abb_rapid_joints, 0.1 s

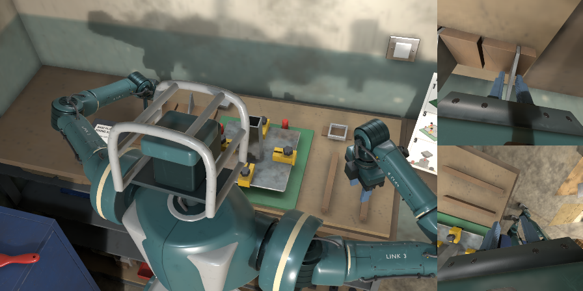R joints 77 64 -61 123 -85 108 103, 364 -268 222, 0 0 -100, -70 -71 0, 44. L joints 88 68 -111 76 -100 38 -152, 572 513 59, 52 10 -85, -19 98 0, 24. Torso joints 486. Base. Camera -409 -383 1280, 54 37 -76, 47 -88 -9
T_ROB_R: MoveAbsJ [77.3,64.4,-61.0,123.4,-84.6,107.5,102.9], vmax, fine, tool0;
T_ROB_R: g_MoveTo 44.0;
T_ROB_L: MoveAbsJ [88.0,67.6,-111.4,75.8,-100.4,37.6,-152.0], vmax, fine, tool0;
T_ROB_L: g_MoveTo 23.7;
Set_torso [485.6];
Set_base [0.0,0.0,0.0];

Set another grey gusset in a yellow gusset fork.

T_ROB_L: g_MoveTo 0.0;
Set_base [0.0,-0.1,0.0];
